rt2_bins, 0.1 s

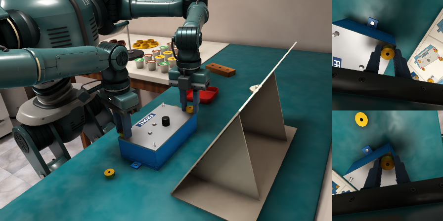R 349 -96 84, -1 0 -100, -96 28 1, 26. L 448 95 84, 0 0 -100, 99 12 0, 26. Base. Camera 806 -548 487, -50 72 -49, 84 54 -7

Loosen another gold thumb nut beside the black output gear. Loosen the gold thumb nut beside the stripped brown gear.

0 128 128 128 128 128 105 161 128 128 128 128 128 105 160 128 128 128
